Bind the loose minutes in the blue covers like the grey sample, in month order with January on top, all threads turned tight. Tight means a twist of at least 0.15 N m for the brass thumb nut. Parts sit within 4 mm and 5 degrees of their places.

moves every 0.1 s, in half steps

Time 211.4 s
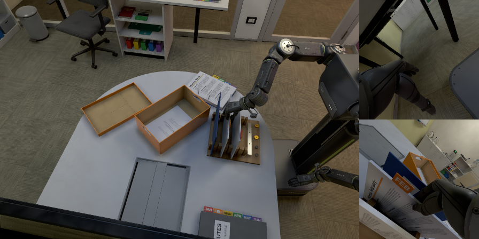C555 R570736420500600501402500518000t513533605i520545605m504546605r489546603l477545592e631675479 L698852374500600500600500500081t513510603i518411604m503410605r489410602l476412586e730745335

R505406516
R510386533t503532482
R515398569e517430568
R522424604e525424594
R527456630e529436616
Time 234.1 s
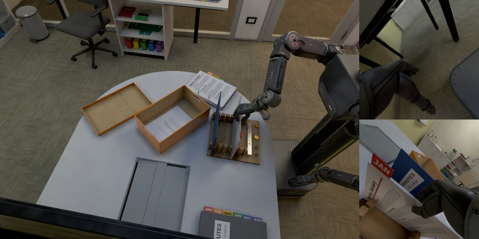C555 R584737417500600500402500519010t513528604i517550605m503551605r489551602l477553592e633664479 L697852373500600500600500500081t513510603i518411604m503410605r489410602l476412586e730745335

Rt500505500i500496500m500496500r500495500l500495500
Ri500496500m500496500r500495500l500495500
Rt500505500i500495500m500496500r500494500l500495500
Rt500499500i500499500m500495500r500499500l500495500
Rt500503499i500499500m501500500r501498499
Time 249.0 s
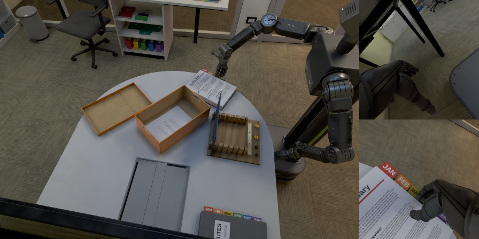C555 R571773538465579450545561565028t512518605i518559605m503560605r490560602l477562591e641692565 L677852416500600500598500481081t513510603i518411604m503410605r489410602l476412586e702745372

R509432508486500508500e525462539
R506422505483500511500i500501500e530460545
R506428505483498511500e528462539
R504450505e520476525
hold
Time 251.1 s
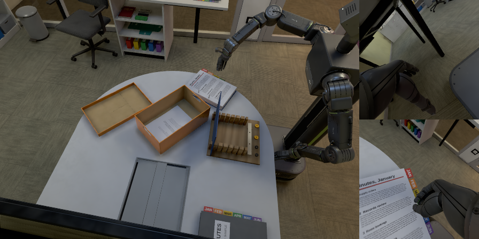C555 R571757533483586452497548588007t513531603i518550605m503551605r490551602l477553592e642679566 L677852416500600500598500481081t513510603i518411604m503410605r489410602l476412586e702745372

R486472465522454503500e485476464
R485470464522454503500
R482466461521454504500
R481464456521454504500
R479462453521454504500
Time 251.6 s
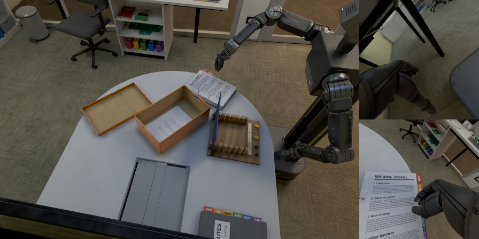C555 R568752527494592462469534589010t512528604i518551605m503551605r490551602l477552591e639675559 L677852416500600500598500481081t513510603i518411604m503410605r489410602l476412586e702745372

R476458450521454504500
R473454445521452504500
R472452441520452503500
R470450438520454503500e486480443
R467446434520454503500
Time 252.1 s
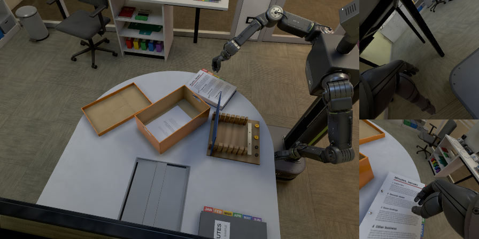C555 R563743516503597475441522578010t512528604i518551605m503551605r490551602l477552591e636672550 L677852416500600500598500481081t513510603i518411604m503410605r489410602l476412586e702745372

R465442431519454505500
R464438427519454505500
R460436422518454507500
R456432420519452508500
R452428418517452509500e489510423
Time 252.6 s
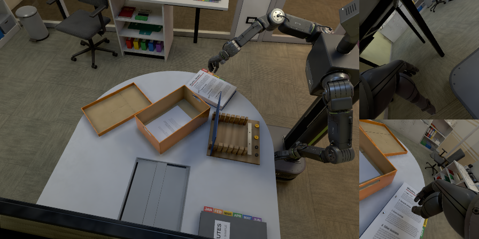C555 R555732502505599489419511558010t512528604i518551605m503551605r490551602l477552591e633670536 L677852416500600500598500481081t513510603i518411604m503410605r489410602l476412586e702745372

R450426419519456511500e492520421
R456436433513462510500e490530432
R465450451510472510500e493528445
R478470474505482506500e496524468
Re499510483
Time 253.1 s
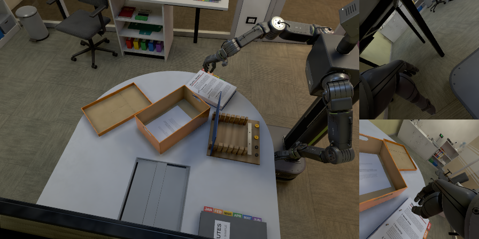C555 R546720490501600499407501537010t512528604i518551605m503551605r490551602l477552591e632674524 L677852416500600500598500481081t513510603i518411604m503410605r489410602l476412586e702745372

hold
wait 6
R502498503
hold
hold
hold
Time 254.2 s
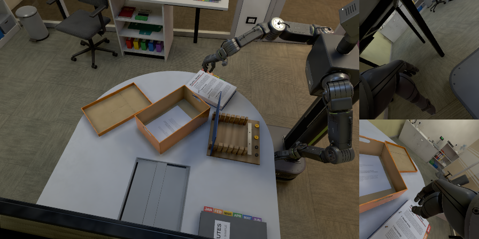C555 R545720490500600499407500536010t512528604i518551605m503551605r490551602l477552591e632674523 L677852416500600500598500481081t513510603i518411604m503410605r489410602l476412586e702745372

B499504503
B495514510
B490528520
B484541530
B481550537
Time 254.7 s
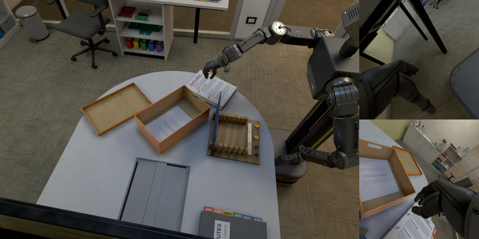C555 R546720472500600499405501531010t512528604i518551605m503551605r490551602l477552591e631674509 L682852405500600500599500486081t513510603i518411604m503410605r489410602l476412586e709745361

B479553540
B480552539
B483545534
R503500510 B487534526
B492520515
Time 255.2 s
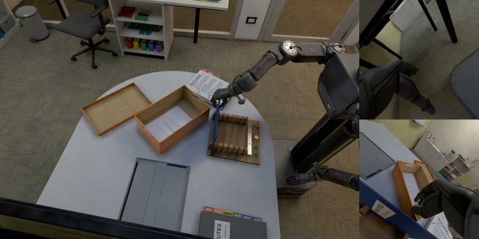C555 R554719423500600500402500519010t512528604i518551605m503551605r490551602l477552591e632674472 L696853374500600501600500499081t513510603i518411604m503410605r489410602l476412586e728745336

hold
hold
hold
hold
hold
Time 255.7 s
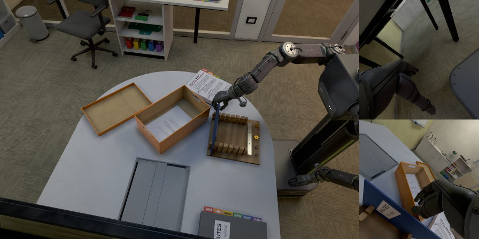C555 R554720422501600499402501518010t512528604i518551605m503551605r490551602l477552591e633674470 L697852373500600500600500500081t513510603i518411604m503410605r489410602l476412586e730745334

hold
hold
hold
hold
hold
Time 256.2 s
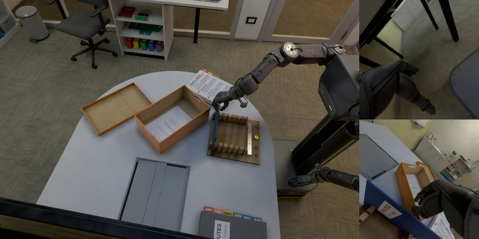C555 R554720421500600499402501518010t512528604i518551605m503551605r490551602l477552591e633674470 L697852373500600500600500500081t513510603i518411604m503410605r489410602l476412586e730745334

hold
R509520508501502502500
R512540516e489526529
R512562516502502503500e486542528
R509570511e488560524
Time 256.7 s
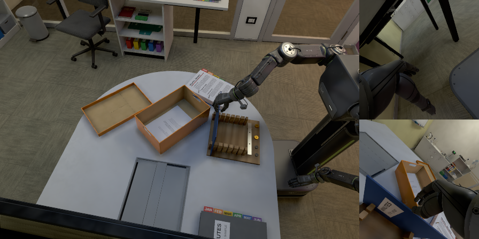C555 R555724422500600500402500519010t512528604i518551605m503551605r490551602l477552591e632677473 L697852373500600500600500500081t513510603i518411604m503410605r489410602l476412586e730745334

R506564505e491556512
R504550502e495544504
R502536503e497534502
R502528503e498520497
R502518503e499514498
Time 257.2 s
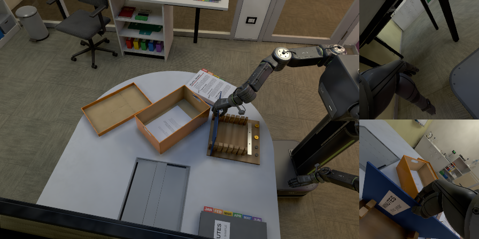C555 R556734422499600501402499519010t512528604i518551605m503551605r490551602l477552591e630685475 L697852373500600500600500500081t513510603i518411604m503410605r489410602l476412586e730745334

hold
hold
hold
hold
Rt500505500i500495500m500495500r500495500l500496500
hold
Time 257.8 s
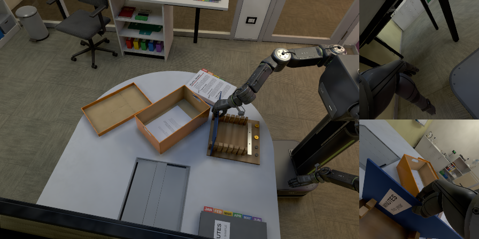C555 R556736422499600501402499519006t513530605i518549606m503548605r490549602l477550592e630686475 L697852373500600500600500500081t513510603i518411604m503410605r489410602l476412586e730745334

Rt500505500i500494500m500495500r500495500l500495500
Rt500505500i500494500m500495500r500495500l500495500
R501484502t501506498i500496499m500499499r500494500l500494500
R501462502t502519492i499491496m501496498
R503430508t504530484i499487493m501494496r501495498
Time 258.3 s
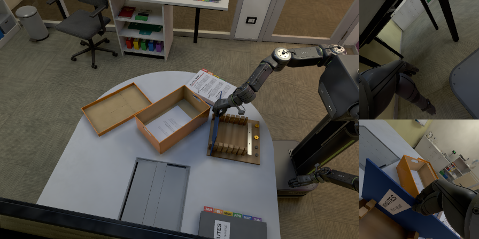C555 R556733422499600501402499519000t513533605i518544605m504545605r489544604l476544592e631685475 L697852373500600500600500500081t513510603i518411604m503410605r489410602l476412586e730745334

R507400515t504532482i499485492m501493496r501493497l501498499
R511390540t504532482i498484492m500492496l502497499e503432540
R516402573e506418574
R522428604e512418604
R528452628r502492496e518432625
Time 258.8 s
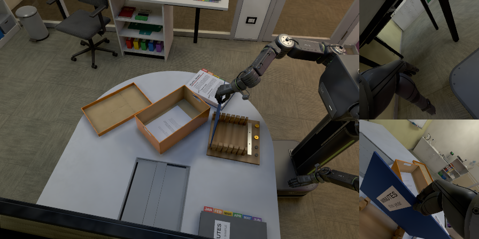C555 R558716433498600501402498518000t513534604i517545605m503545605r489544603l477542591e631673485 L697852373500600500600500500081t513510603i518411604m503410605r489410602l476412586e730745334

R530466636e528440628
R532474640e534454626
R530478641e539466622
R532478642e543478618
R530478641e547488613
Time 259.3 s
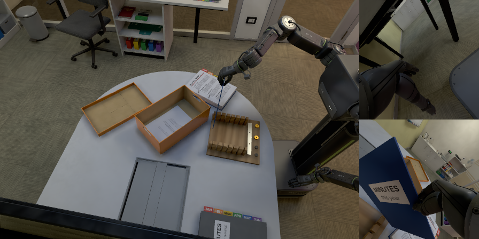C555 R563712459498600500402498519000t513534604i517545605m503544605r490541602l478541591e637664509 L697852373500600500600500500081t513510603i518411604m503410605r489410602l476412586e730745334

R531478638e550494608
R529480622t502530483i499480490m501495497r500499499e548498592
R523482598e541500572
R515488569e529502548
R509492538
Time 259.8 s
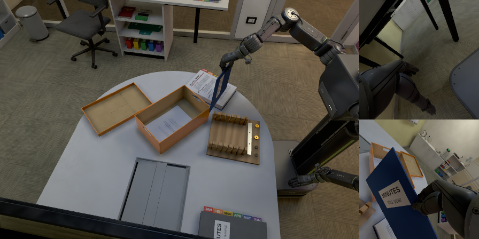C555 R567709480499600500402499519000t515535604i517547606m503544604r490540601l478541591e646663527 L697852373500600500600500500081t513510603i518411604m503410605r489410602l476412586e730745334

hold
Rt500529484
hold
hold
hold
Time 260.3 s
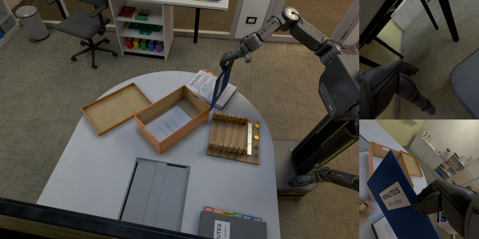C555 R567709481499600501402499519000t515535604i517547606m503544604r490540601l478541591e647663528 L697852373500600500600500500081t513510603i518411604m503410605r489410602l476412586e730745334

hold
hold
Rt499529484r500499500
hold
hold
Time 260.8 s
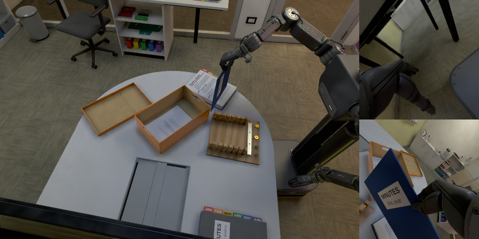C555 R567709481499600501402499519000t514535604i517547606m503544604r489541602l478541591e647663528 L697852373500600500600500500081t513510603i518411604m503410605r489410602l476412586e730745334

B501496497
Ri499479489r501497499 B504486489
B509470478
B513456467
R499502516 B515447460
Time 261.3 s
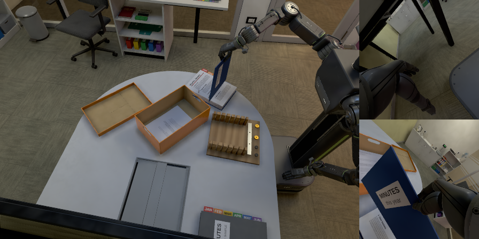C555 R567708505499600501403499526000t514535604i517546606m503544604r490541602l478541591e649663543 L689852388500600501600500493081t513510603i518411604m503410605r489410602l476412586e721745345

Rt498528484m500494498 B516444458
B515446460
B513455466
B509468475
B505483487
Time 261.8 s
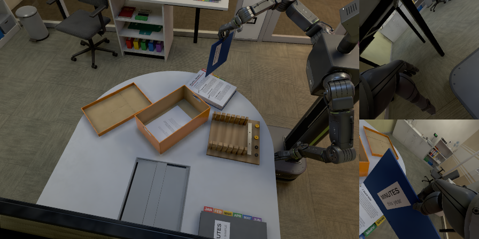C555 R571709548499600500407499537000t513535604i517546606m502544605r490541602l478541591e658663577 L678852417500600500598500481081t513510603i518411604m503410605r489410602l476412586e703745371

hold
hold
hold
hold
hold
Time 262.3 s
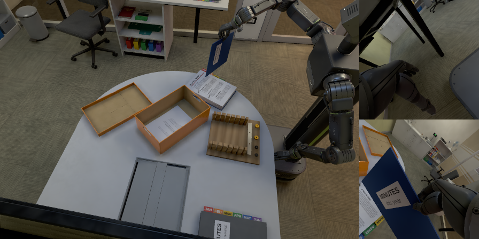C555 R571708547499600501407499537000t513535604i517546606m502544605r490541602l478541591e658663578 L678852416500600500598500481081t513510603i518411604m503410605r489410602l476412586e703745372

hold
hold
hold
R516516511496498495500
R531538524491494489500
